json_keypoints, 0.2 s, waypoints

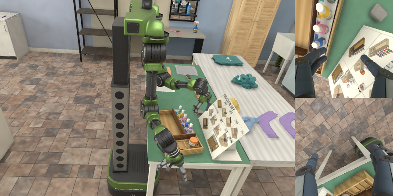R 208 -620 936, 0 0 -100, -88 47 0, 126, tips 0 -75 146, 12 74 147, -12 74 147. L 464 -127 990, -2 0 -100, 90 44 -2, 85, tips 0 51 145, 12 -50 147, -12 -50 147. Base. Camera 10 -1308 1866, 4 83 -56, 100 -1 7
{"right": {"points": [207.7, -620.8, 1055.6, 272.4, -654.6, 935.5, 143.3, -586.4, 935.6], "thumb": [0.0, -74.9, 145.6], "index": [11.5, 73.6, 146.7], "middle": [-11.5, 73.6, 146.7]}, "left": {"points": [466.2, -126.3, 1109.6, 511.2, -103.6, 988.8, 417.5, -149.8, 990.4], "thumb": [0.0, 51.4, 145.3], "index": [11.5, -50.3, 146.5], "middle": [-11.5, -50.2, 146.7]}, "base": [0.0, 0.0, 0.000]}

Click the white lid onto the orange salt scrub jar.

{"right": {"points": [207.8, -620.8, 1055.5, 272.4, -654.8, 935.5, 143.3, -586.5, 935.5]}, "left": {"points": [479.8, -61.2, 1100.8, 522.4, -33.0, 980.2, 433.2, -88.2, 981.5], "thumb": [0.0, 51.7, 145.5], "index": [11.5, -50.7, 146.5], "middle": [-11.5, -50.5, 146.7]}, "base": [0.1, 0.0, 0.000]}
